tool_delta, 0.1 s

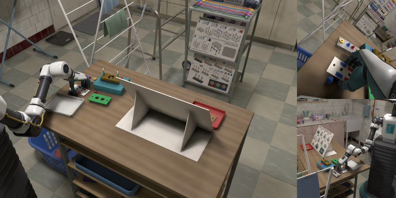R -383 978 1229, 0 100 0, 53 0 85, 50, tips 15 14 125, 21 80 125, 4 79 125, -12 79 122, -27 80 109. Base. Camera 993, 0 65 76, 100 1 0

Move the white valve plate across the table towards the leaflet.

R500500500500500500483t500515498i500493499m500497499r500497500l500498500
